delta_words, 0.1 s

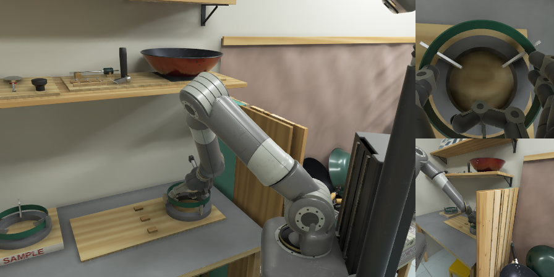R -49 715 1243, -30 76 57, 88 -1 48, 135, tips 0 -81 175, 30 71 178, 0 78 180, -30 -25 119. Base. Camera 809, 1 35 94, 100 -4 0

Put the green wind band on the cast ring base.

R down 11 open 17t500483494i500500500m500522492r500500500 B500500500
